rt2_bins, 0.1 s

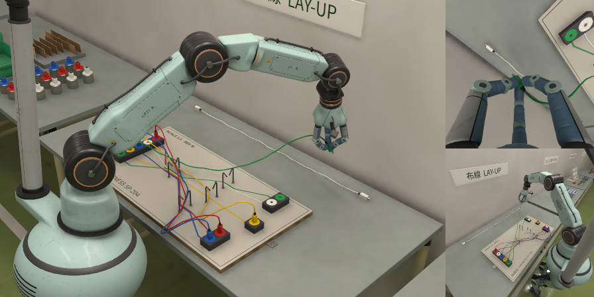R 595 -261 174, 18 9 -98, -27 96 4, 8, tips 0 -12 143, 11 5 145, -11 5 145. Base. Camera -597 -1103 1044, 58 62 -52, 73 -68 -1

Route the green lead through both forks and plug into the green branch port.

0 118 129 145 139 132 123 247 128 128 128 128 129 129 128 128 128 128 128 128
